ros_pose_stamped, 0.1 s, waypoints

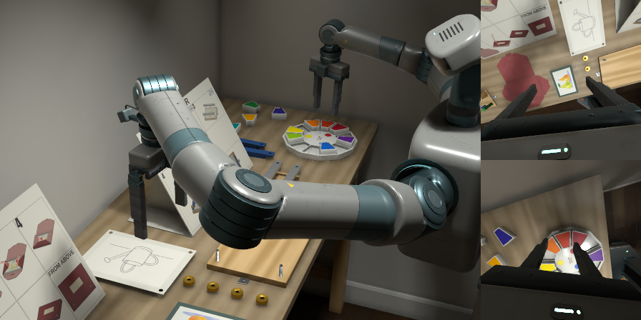R 604 -627 89, 1 1 -100, -96 28 0, 65. L 515 423 278, 0 0 -100, 0 -100 0, 128. Base. Camera -204 1402 1052, 43 -77 -47, -87 -49 2
right_pose: {position: {x: 0.6037, y: -0.6272, z: 0.0890}, orientation: {x: -0.602, y: 0.799, z: 0.001, w: 0.005}}
right_gripper: {position: 0.0648}
left_pose: {position: {x: 0.5147, y: 0.4231, z: 0.2784}, orientation: {x: 1.000, y: 0.001, z: -0.001, w: 0.000}}
left_gripper: {position: 0.1280}
base: {forward: 0.0000, left: 0.0000, turn_left: 0.000}

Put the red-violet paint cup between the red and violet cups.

right_pose: {position: {x: 0.6036, y: -0.6277, z: 0.0890}, orientation: {x: -0.609, y: 0.793, z: 0.001, w: 0.004}}
left_pose: {position: {x: 0.5145, y: 0.4237, z: 0.2784}, orientation: {x: 1.000, y: 0.001, z: -0.001, w: 0.001}}
base: {forward: 0.0125, left: -0.0139, turn_left: 0.078}
